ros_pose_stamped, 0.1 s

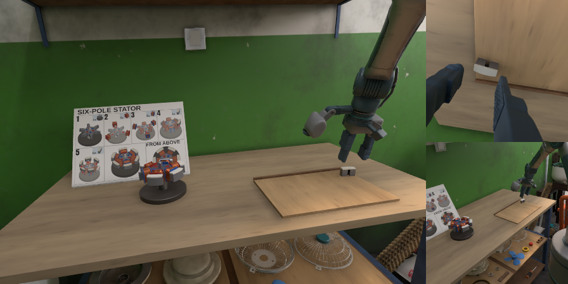R 588 -262 82, 34 -4 -94, 13 99 0, 50. Base. Camera -37 245 344, 96 -12 -27, -14 -99 -5
pose: {position: {x: 0.5880, y: -0.2618, z: 0.0816}, orientation: {x: 0.066, y: 0.983, z: -0.010, w: 0.174}}
gripper: {position: 0.0502}
base: {forward: 0.0000, left: 0.0000, turn_left: 0.000}

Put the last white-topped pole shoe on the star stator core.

pose: {position: {x: 0.5902, y: -0.2621, z: 0.0771}, orientation: {x: 0.069, y: 0.982, z: -0.013, w: 0.176}}
base: {forward: 0.0000, left: -0.0001, turn_left: 0.000}
